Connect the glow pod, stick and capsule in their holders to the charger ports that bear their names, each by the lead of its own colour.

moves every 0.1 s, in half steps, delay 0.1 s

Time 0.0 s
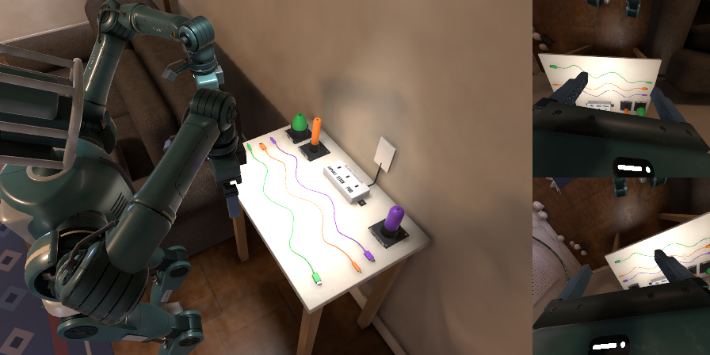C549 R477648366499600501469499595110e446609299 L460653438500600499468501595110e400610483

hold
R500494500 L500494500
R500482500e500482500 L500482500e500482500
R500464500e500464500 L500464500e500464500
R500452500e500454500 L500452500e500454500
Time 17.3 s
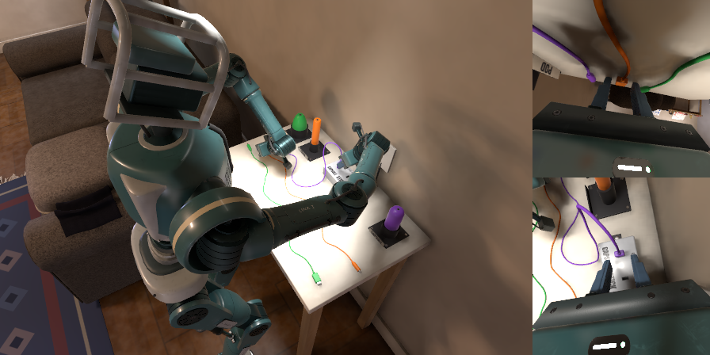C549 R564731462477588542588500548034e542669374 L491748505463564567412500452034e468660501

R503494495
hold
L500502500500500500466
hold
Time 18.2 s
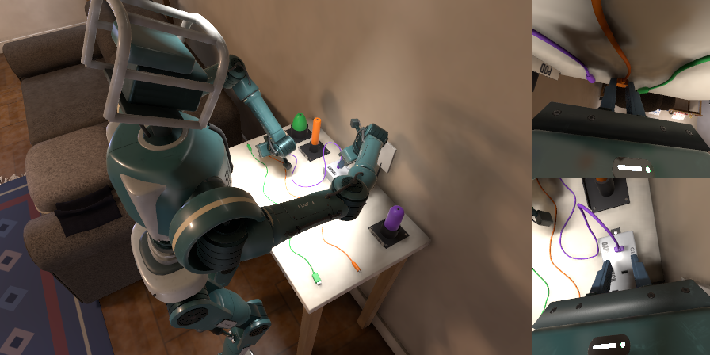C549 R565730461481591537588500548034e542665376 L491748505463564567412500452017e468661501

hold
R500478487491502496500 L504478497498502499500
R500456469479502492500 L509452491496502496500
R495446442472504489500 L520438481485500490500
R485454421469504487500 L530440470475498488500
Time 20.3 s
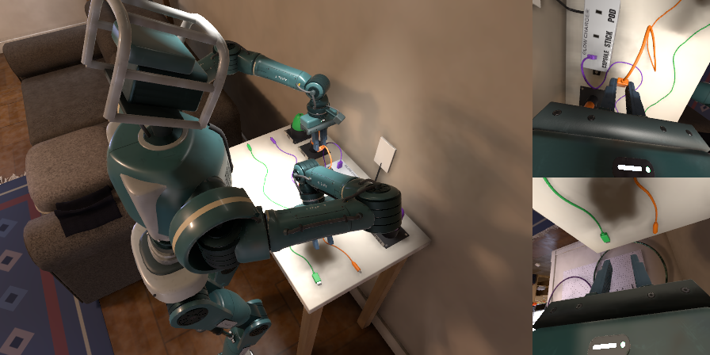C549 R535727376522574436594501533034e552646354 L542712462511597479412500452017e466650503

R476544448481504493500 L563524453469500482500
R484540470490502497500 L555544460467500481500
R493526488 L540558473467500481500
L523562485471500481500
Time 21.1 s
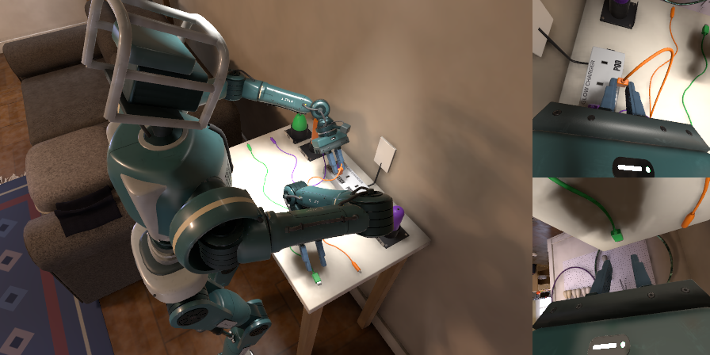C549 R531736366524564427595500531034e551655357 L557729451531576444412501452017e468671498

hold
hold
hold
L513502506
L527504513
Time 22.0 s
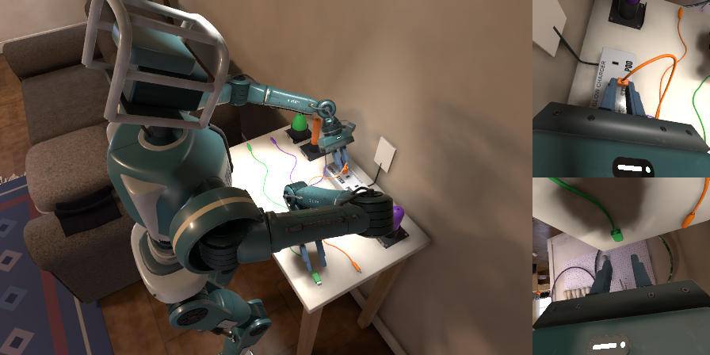C549 R531736366524564427595500531034e551655357 L563731455531576443412500452017e473673493

L508520506
L504514504
L506510505
L509506504
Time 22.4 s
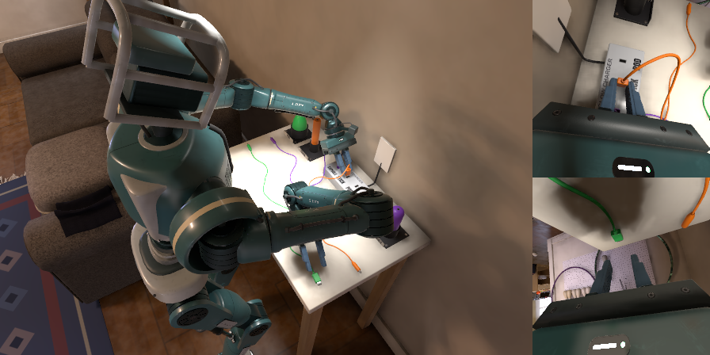C549 R531736366524564427595500531034e551655357 L565735457532576443412500452017e475675489

L508504506
L508502506
hold
L508504506
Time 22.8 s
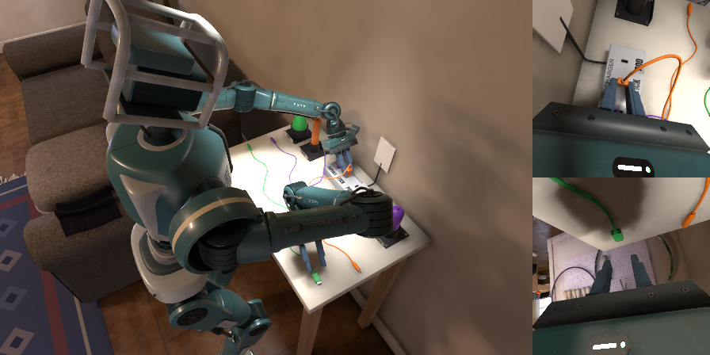C549 R531736366524564427595500531034e551655357 L566735457530576442412499453017e477675487

hold
hold
L502508505
L496512503
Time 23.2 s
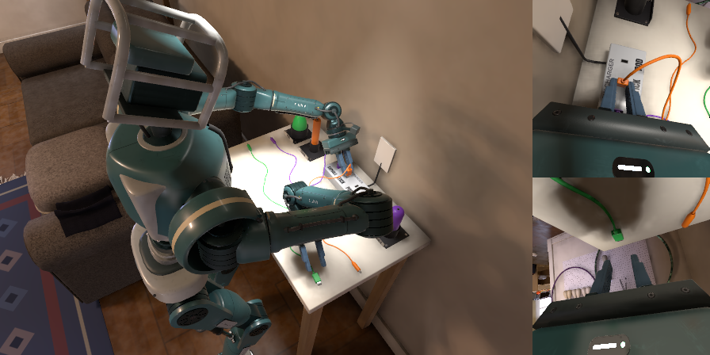C549 R531736366524564427595500531034e551655357 L566735457530576442412499453017e477675487

L495520502
L496526503
L496532503
L498528504
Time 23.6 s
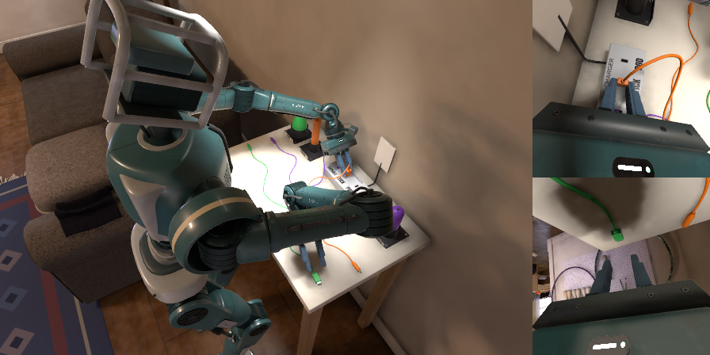C549 R531736366524564427595500531034e551655357 L566736457532575442412501452017e476676488

hold
L498516504
L501506503
L502496501
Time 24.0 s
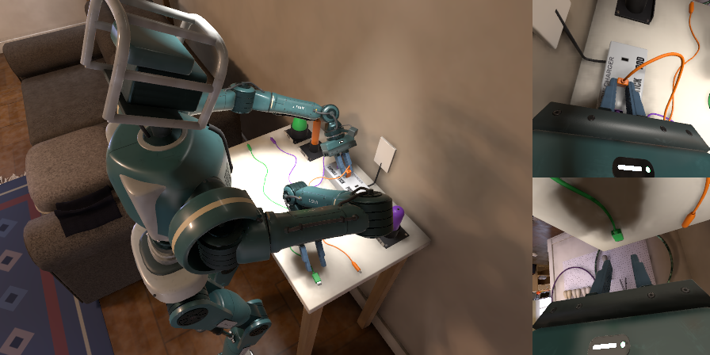C549 R531736366524564427595500531034e551655357 L566738457532575442412500452017e476677487

L502494501
hold
L502494501
hold
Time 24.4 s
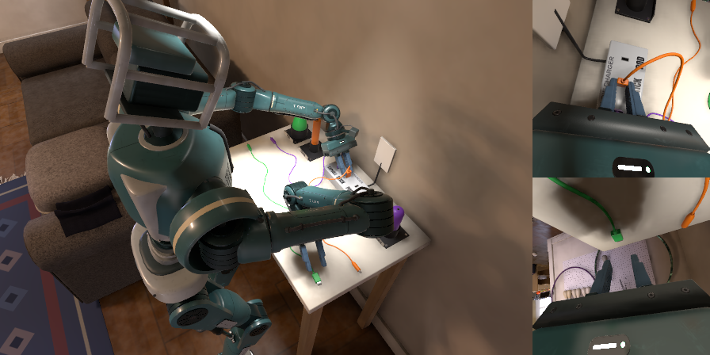C549 R531736366524564427595500531034e551655357 L566738457531576443412500452017e476676488

L500500500500500500500
hold
hold
hold
R500500500
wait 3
R501502498 L500500500500500500517
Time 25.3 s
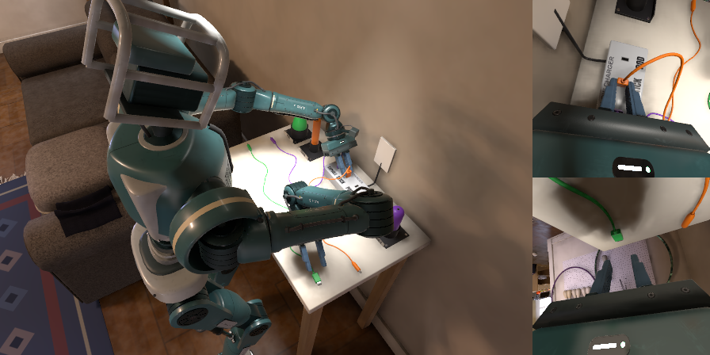C549 R531736366524564427595500531034e551655357 L566738457531576443412500452017e476676487

R503516495
R503532490501502498500
R503542490501504498500
R503544495500504500500 L499498502502500501500
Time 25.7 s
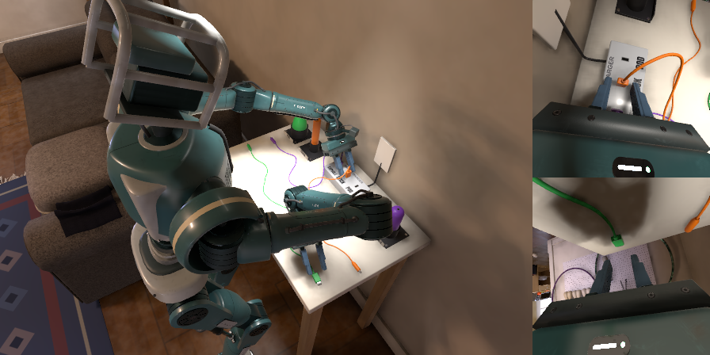C549 R531740365523564427595500530034e551657357 L566737457531576443412500452034e476676487

R501538498 L496486509513500506500
R500530500 L491472518527500513500
R500520500 L491466522534498517500
R500512500 L489470522532498516500
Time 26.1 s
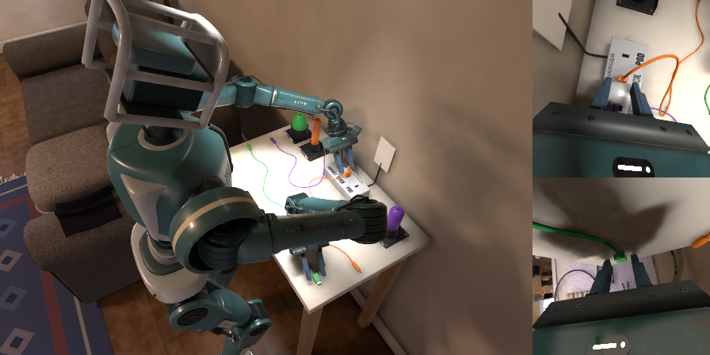C549 R532748364522564426596500529034e550663358 L565734459526585454412501452034e477672489

L493482514519500512500
L497494505506500505500
hold
R500504500503500499466
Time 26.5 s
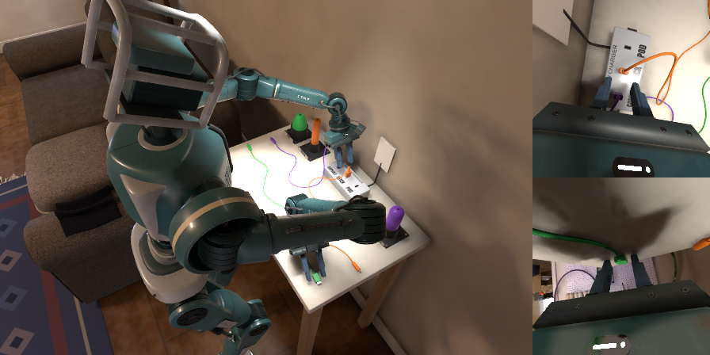C549 R532748364522564426596500529034e550663358 L564730461520591464412500452034e479665489

hold
hold
hold
hold
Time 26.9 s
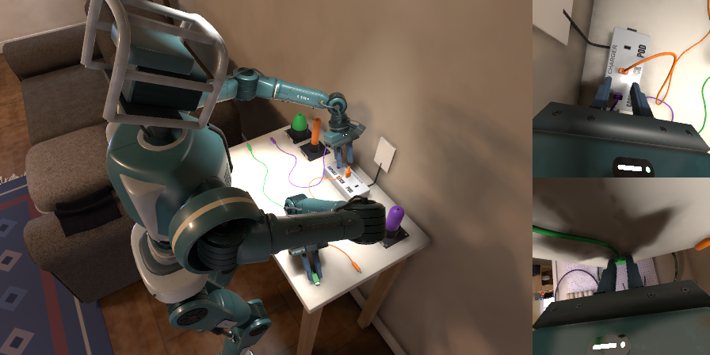C549 R531748364522564426596500529017e550664358 L564730461520591464412501452034e479665489

hold
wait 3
R506480505503500499500 L490478511509502504500
R508454511506500501500 L473454522520502510500
R509438522517498506500 L448442537527502513500
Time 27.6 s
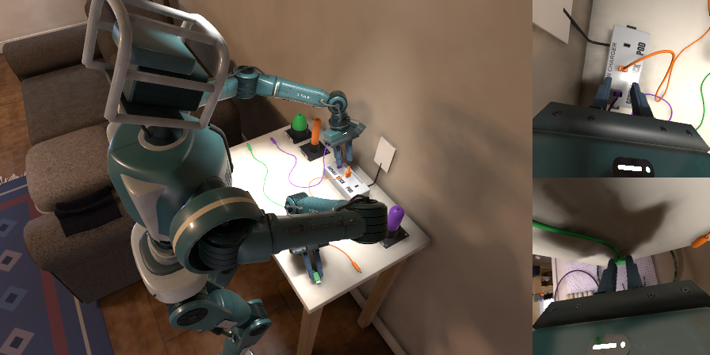C549 R532745365522565427596500529017e550662358 L562727463518593468412501452034e479664490

R511438537526496511500 L426452546532502516500
R516442548531496513500 L413468551534502517500
R522448555533496514500 L404482551534502517500
R526454560533496514500 L399494551534502517500
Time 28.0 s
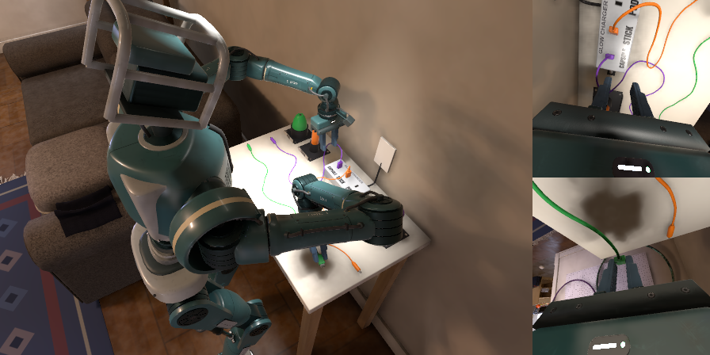C549 R535733373518579442595501531017e553651350 L547718472507599490411502454034e473652498

R526458564533496514500 L397500550535502520500
R527462567535496515500 L398506548535502520500
R528464570535496515500 L396510547533502519500
R530466571535496515500 L396516547533502519500e463480520
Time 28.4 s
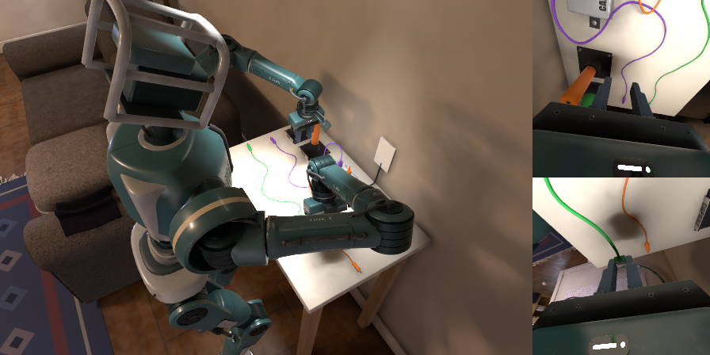C549 R540724387510593464594503535017e554644342 L525718483495599516410503456034e463646506

R531468573535496515500e500490482 L399518546535502520500e471486514
R531472573535496515500 L402520545536502518500e473496514
R533472574533496514500 L401524543534502517500e477502511
R532476576533496514500 L401528543533502519500
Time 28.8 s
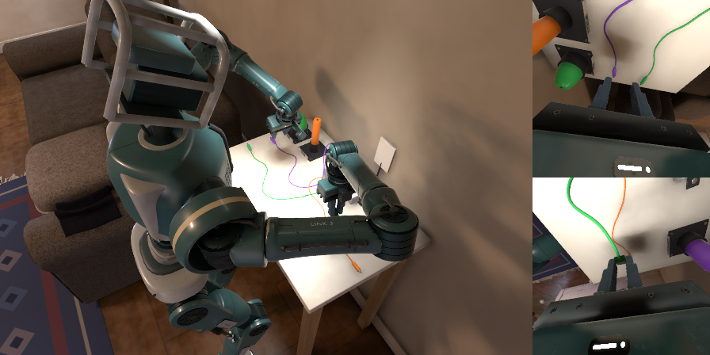C549 R547717403500599489592504538017e554642338 L504722492484590540409502458034e456644509

R531480578535496515500 L405530543533502519500
R533486579535496515500 L412536539533502519500
R533490577535496515500 L423540533530502515500
R536498576536498513500 L444546524522502511500
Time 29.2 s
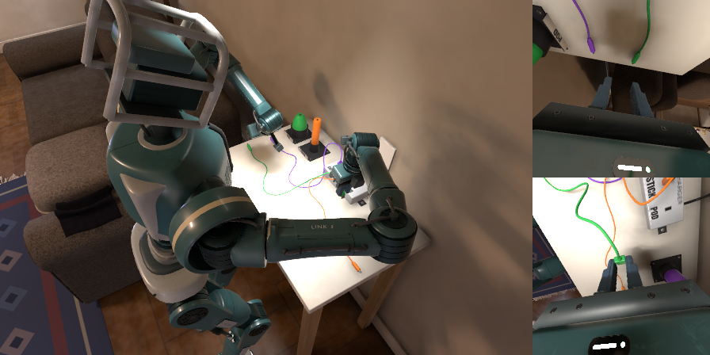C549 R554713419489599513591504542017e554645338 L484729501474575561408500460034e452646511

R535510573536498513500 L464544514511502505500
R534528566535496515500 L484528505
R530542557535496515500 L495510502
R523556538534496512500
